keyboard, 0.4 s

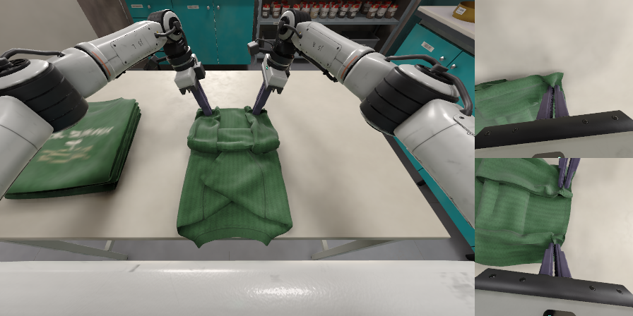R 69 405 496, -26 97 0, -3 -1 100, 5. L -106 406 493, 26 97 0, -3 1 100, 5. Base. Head 0 55. Camera 1225, 0 82 58, 100 0 0

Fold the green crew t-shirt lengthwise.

R> r4 s1 z2 L> d1 r3
